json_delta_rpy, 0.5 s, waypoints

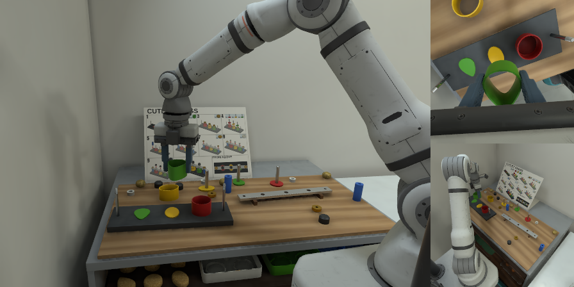R 464 401 173, 0 -1 -100, -38 -93 1, 52. Base. Camera -292 488 469, 93 -24 -29, -24 -97 3

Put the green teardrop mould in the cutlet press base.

{"arm": {"position": {"x": 17.2, "y": 99.6, "z": -58.4}, "rotation": {"roll": 0.4, "pitch": -0.3, "yaw": 16.3}, "grip": 0.37}}
